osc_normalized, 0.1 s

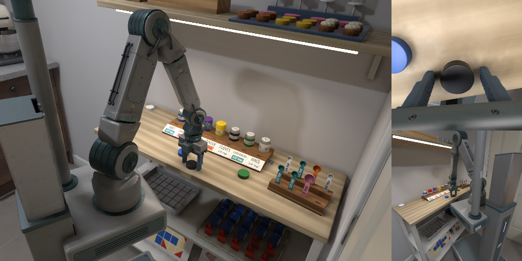R 386 70 852, 1 0 -100, 30 -95 0, 66. Base. Camera -134 -684 1544, 50 71 -50, 84 -55 6

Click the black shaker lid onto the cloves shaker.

[0.000, 0.000, 0.000, 0.000, 0.000, 0.000, 0.53, 0.000, 0.000, 0.000]
